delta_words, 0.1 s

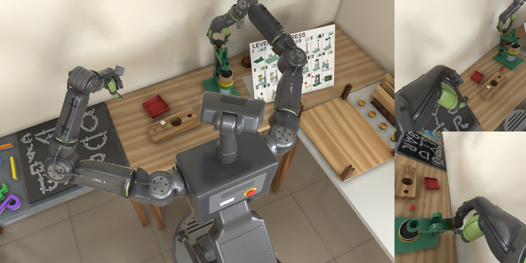R 67 1026 1164, -1 100 1, -99 -1 14, 30, tips 14 23 124, 24 68 126, 6 67 126, -10 40 66, -22 40 59. L -295 898 775, 25 97 5, 15 1 -99, 35, tips 16 -21 125, 21 -72 125, 5 -72 125, -13 -72 122, -27 -75 109. Base. Camera 1309, -2 83 56, 100 3 0

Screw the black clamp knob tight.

R right 0 cw 22 close 18t503525494i498488497m499493496r500501498l501500498 L right 1 up 1 open 1t500500500i500499500m500500500r500500500l500500500 B500500500
